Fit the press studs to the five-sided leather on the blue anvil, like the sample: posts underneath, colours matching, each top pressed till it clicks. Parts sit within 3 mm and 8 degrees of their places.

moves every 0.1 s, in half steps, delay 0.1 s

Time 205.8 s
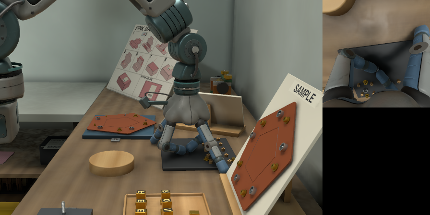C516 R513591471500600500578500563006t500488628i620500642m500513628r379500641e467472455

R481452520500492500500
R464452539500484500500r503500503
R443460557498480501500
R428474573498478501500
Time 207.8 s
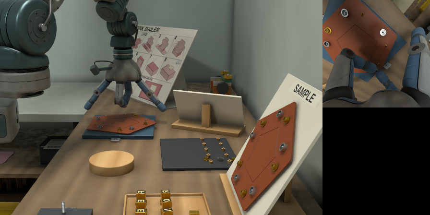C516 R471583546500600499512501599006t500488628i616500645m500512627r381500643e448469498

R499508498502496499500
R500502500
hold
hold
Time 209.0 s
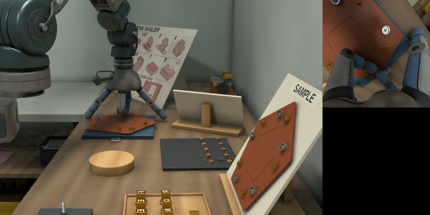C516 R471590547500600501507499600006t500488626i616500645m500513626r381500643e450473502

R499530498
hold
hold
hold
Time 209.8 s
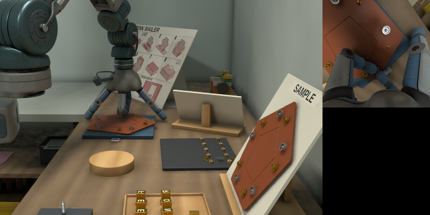C516 R471589547500600500507500600006t500488625i616500645m500513626r381500643e450472501

R498454501500508500500t500499499i501500499m500500499
R500440500500518500500t500498502i504500496m500501502r497500497
R501424497500528500500t500497503i506500495m500502503r496500496
R501412493498534501500i506500495r496500496
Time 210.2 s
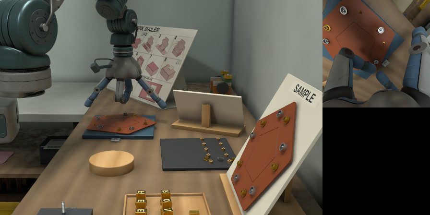C516 R471578547500600501516499599008t500487625i618500643m500514625r380500642e448467497

R500408484498536501500m500502502r497500497
R503414473500538500500t500499501i503500498e481468446
R507428452500538500500i502500498e482474436
R508446433498536501500
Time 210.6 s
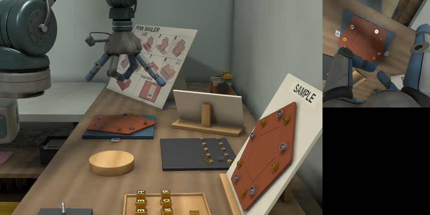C516 R472558540501600500545499589012t500484627i624500639m500515627r377500639e443458484

R510474421499536503500
R515502413501538502500
R526518412500538500500
R535522416498536501500
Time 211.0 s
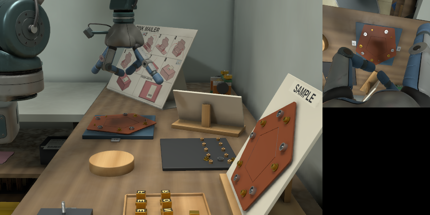C516 R475556523500600501568499574013t500484627i624500638m500516627r376500639e440454471

R545522422498536501500
R553522424500538500500
R558522428500538500500
R563524432499538498500
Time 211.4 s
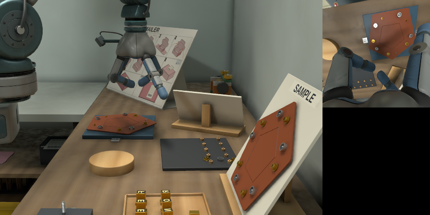C516 R484560508500600500584500555013t500484627i624500638m500516627r376500639e442454466

R566524438499536498500
R570522440500536500500
R570522440500538500500
R571522442499538498500e539526483
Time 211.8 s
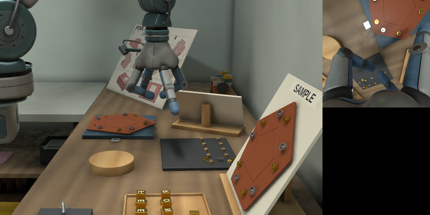C516 R500566493499600500596500527013t500484627i624500638m500516627r376500639e452458462

R571522442499536498500
R571522442500536500500
R572522444500538500500
R570524445499538498500
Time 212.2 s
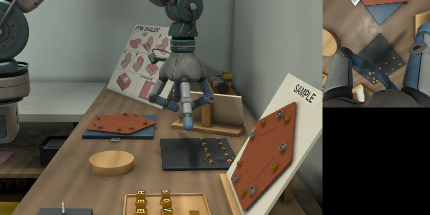C516 R513570482499600500600501503013t500484627i624500638m500516627r376500639e459462459

R569524443499536498500
R571524442501536497500
R572528444501538497500
R566530447499538498500
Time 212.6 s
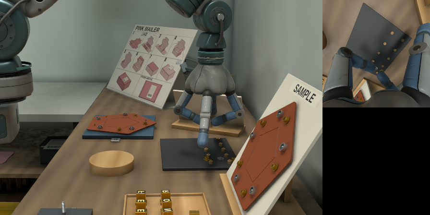C516 R530576469500600500596500472013t500484627i624500638m500516627r376500639e472471454

R555532455499536498500
R541532467499536498500
R525528479499530498500
R511522491499522498500
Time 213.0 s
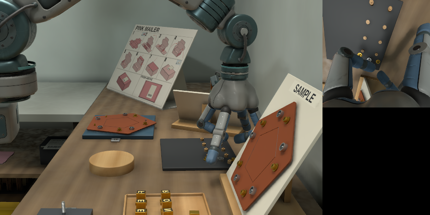C516 R539583461499600500586500449013t500484627i624500638m500516627r376500639e479479453

R503510498501512497500
hold
R498500501500500500500
hold
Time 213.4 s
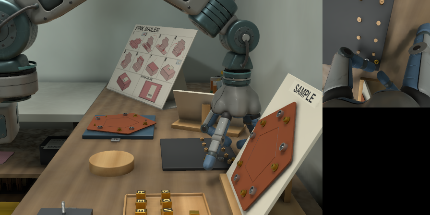C516 R540584461500600500583500444013t500484627i624500638m500516627r376500639e480480453

R501502502
R501510502
R501522502e505518497
R501530502
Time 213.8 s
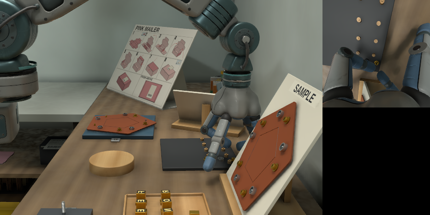C516 R540586461500600500583500444013t500484627i624500638m500516627r376500639e480480453

R499530498
R500524500
R500514500
hold
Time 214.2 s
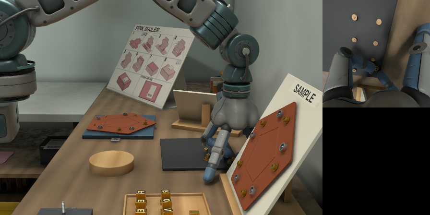C516 R540592461500600500583500444013t500484627i624500638m500516627r376500639e482484453

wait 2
Rt500505500m500495500
hold
Rt500505500m500495500
Rt500505500m500495500
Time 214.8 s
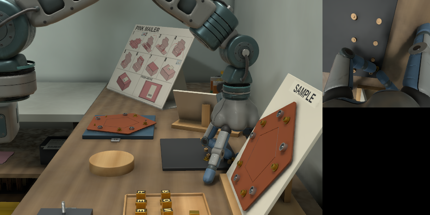C516 R540592461500600500583500444005t500488627i624500638m500512627r376500639e482484453

Rt500505500m500498500
Rt500500499i499500501m500499499
Ri497500502r502500502
Ri497500503r503500502
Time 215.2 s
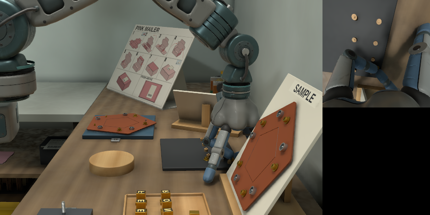C516 R540591461500600500583500444001t500491628i624500638m500511628r376500639e482484453

Ri496500503r503500503
Rt500501500i495500504r503500502
Rr505500504
R500494500i495500504r504500503
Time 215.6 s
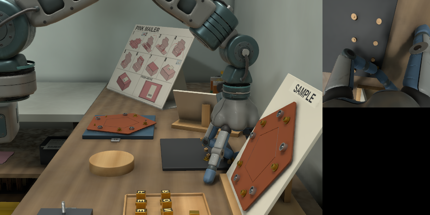C516 R540592461500600500583500444002t500490627i620500641m500510627r379500641e482484453

R500482500r505500504
R491466505
R476450514
R450450526
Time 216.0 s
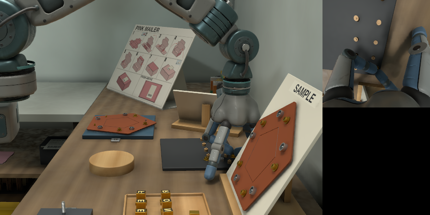C516 R539587462500600500583500444002t500490627i616500644m500510627r384500644e478479453

R424460541
R407474548
R400486552
R400494552
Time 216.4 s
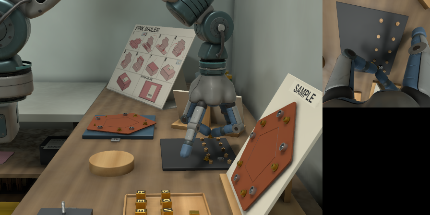C516 R525579469501600500583499444002t500490627i616500644m500510627r384500645e470470455

R401498556e445470517
R404498559
R406500562
R410500569
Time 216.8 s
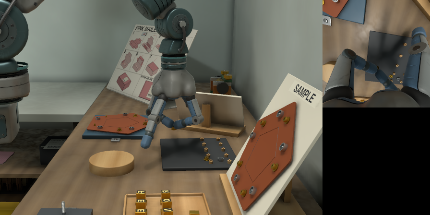C516 R502578482501600500583499444002t500490627i616500644m500510627r384500645e455461460

R416500575
R421500579
R425500583
R431500589
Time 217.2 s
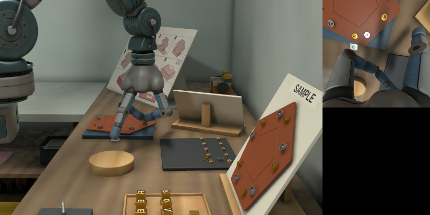C516 R484579498500600499583499444002t500490627i616500644m500510627r384500645e449457469

R435500592
R438500594
R442502597e483510555
R446504599
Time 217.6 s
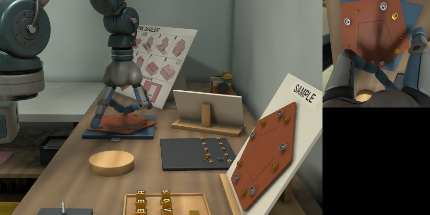C516 R470578518500600499583499444002t500490627i616500644m500510627r384500645e445458481

R448508598
R452514589
R461522573
R472524548
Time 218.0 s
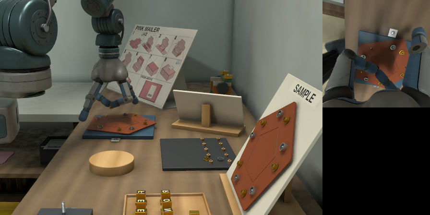C516 R461580536500600499583499444002t500490627i616500644m500510627r384500645e443461492

R486524524
R497518506
R501508502
hold
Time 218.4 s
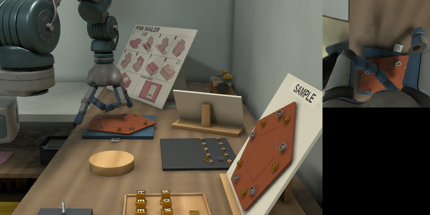C516 R457585543500600499583500444002t500490627i616500644m500510627r384500645e442464500

R500500500
hold
R499504498
R500510500
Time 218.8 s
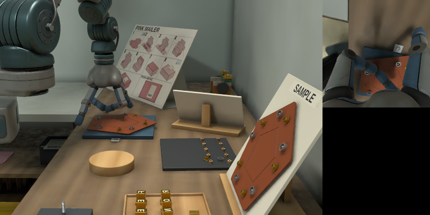C516 R457586543500600499583500444002t500490627i616500644m500510627r384500645e442464500

R500516500
R502516499502500499500
R500516500
R500518500
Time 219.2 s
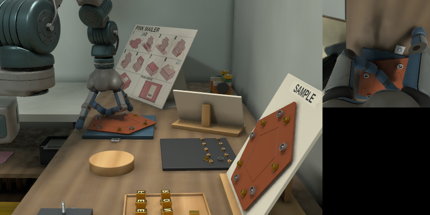C516 R457589543500600500583500444002t500490627i616500644m500510627r384500645e443466502

R500522500
R499530498
R498532497
hold
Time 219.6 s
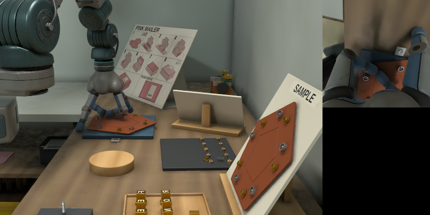C516 R457590543501600501583500444003t500490624i616500645m500512623r384500644e444467503

hold
hold
R500524496
hold
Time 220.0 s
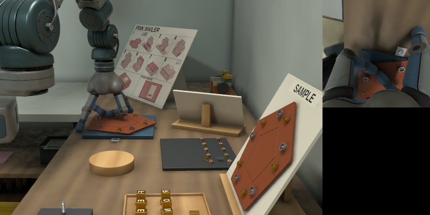C516 R457591543500600500583500444003t500490624i616500644m500511623r383500644e444467503

hold
hold
hold
R500506496t500500501m500499502r501500500
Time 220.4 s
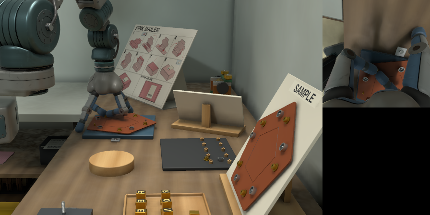C516 R457591543500600500583500444003t500490624i616500644m500511623r383500644e444467503

R500488496t500500501m500500501r501500500
R500476496t500498499m500502499r499500500
R502466495
R508460477t500496501i503500498m500502501r496500498
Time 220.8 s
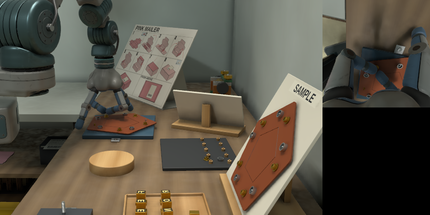C516 R457587542500600500583500444004t500489625i616500644m500512623r383500644e443465501

R518460455500498500500t500496502i505500496m500502503r496500496
R530466428i506500495m500502504r495500495
R537478408t500498502i505500496m500502503e504482417
R540488397500498500500m500502502r497500497e504488417
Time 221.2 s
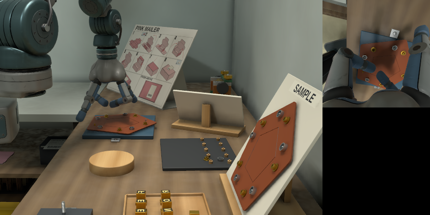C516 R462580531500600500583500445011t500485626i621500641m500514626r379500641e442459491

R541494394i502500498e505484428
R546500398e509488435
R551500403500500500500r499500499
R557500401
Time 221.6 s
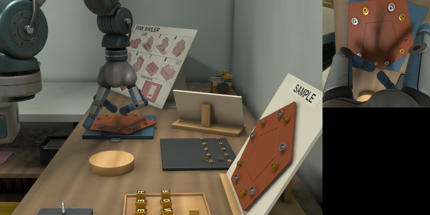C516 R473578507500600501584500446013t500484627i624500638m500516627r377500639e444456471

R563502409500498500500
R570502417
R576500418
R581500424499500498500
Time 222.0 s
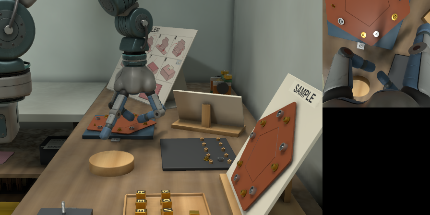C516 R485579490500600502584501447013t500484627i624500638m500516627r376500638e448457463

R587500430499498498500
R591500437
R595502440
R596506441501500497500
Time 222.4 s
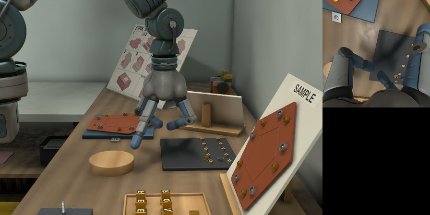C516 R506579474500600502585501447013t500484627i624500638m500516627r376500638e459462455

R593510445e547540473
R577516454501498497500
R560522464
R535524480
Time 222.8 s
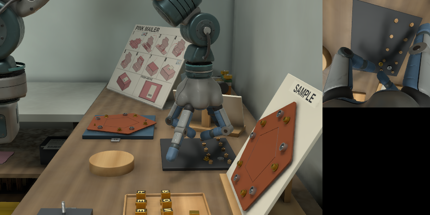C516 R521581464501600503586501448013t500484627i624500638m500516627r376500638e466468451

R514522492
R503512498
hold
hold
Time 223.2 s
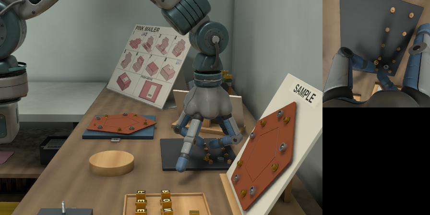C516 R525585462502600503586500448013t500484627i624500638m500516627r376500638e470472450

hold
R498512501
R498524501
R500532500
R500530500
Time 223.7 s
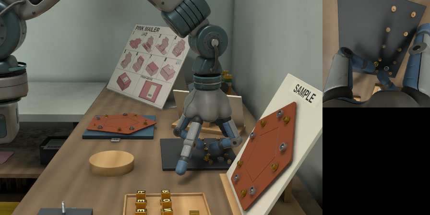C516 R525588463502600503586500448013t500484627i624500638m500516627r376500638e472474450

R500522500
R500512500
R500508500
hold
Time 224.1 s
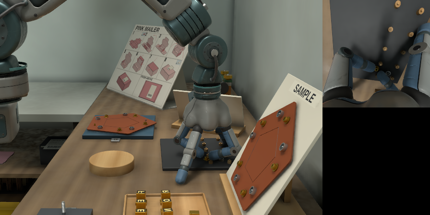C516 R525592463502600503586500448013t500484627i625500638m500516627r375500637e473476451

hold
Rt500505500m500495500
hold
Rt500505500
Rt500505500m500495500
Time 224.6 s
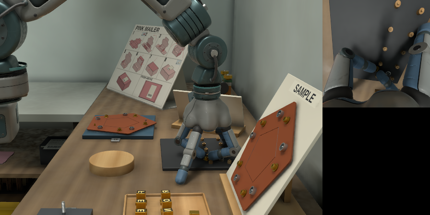C516 R525592463502600503586500448005t500488627i625500637m500512627r375500637e473476451

Rt500505500m500495500
Rt500500499m500499499
Ri497500502r503500503
Rt500500498i496500503r504500504
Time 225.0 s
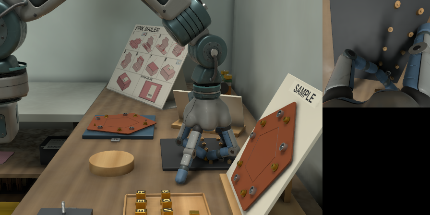C516 R525592463502600503586499448002t500490628i625500638m500511628r375500637e473476451

Ri495500504r505500504
Rr505500505
Ri496500504
R500504500r506500506
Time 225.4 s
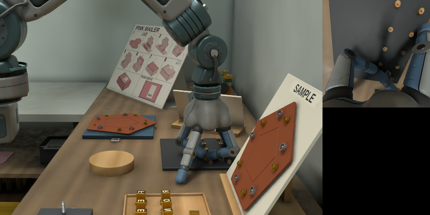C516 R525592463502600503586499448002t500490627i625500637m500511627r375500637e473476451

R500492500r506500505
R497478502501498502500i493500506
R485460511501494502500i493500506
R471446521500488500500
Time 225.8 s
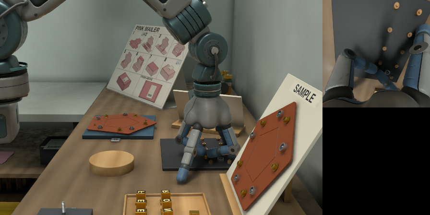C516 R525590463502600503586500449002t500490627i621500640m500510627r379500641e472474451

R447452541500480500500i497500503
R427466557498476501500
R417478568498474501500
R413488570498474501500i502500498e451474528
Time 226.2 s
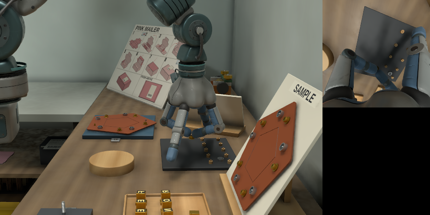C516 R512580473502600502593499462002t500490627i616500645m500510627r380500642e461463455

R412496568499474503500
R414498567501474502500
R415500569501474502500
R413500570498472501500i501500499
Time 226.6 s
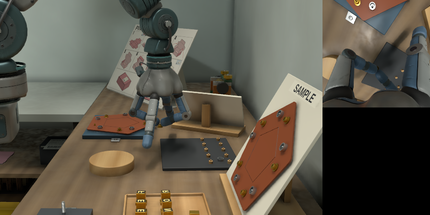C516 R494578487501600502598500481002t500490627i618500643m500510627r380500642e451459461

R413500570498472501500
R413500570498474501500
R415502569501474502500
R415502569501474502500
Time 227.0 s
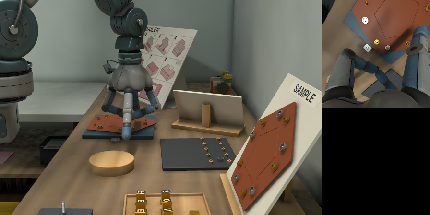C516 R477578500501600501600499499002t500490627i619500643m500510627r380500642e446457467

R412506568498474501500e472502539
R416512566498474501500
R428518556500474500500
R447524544500474500500
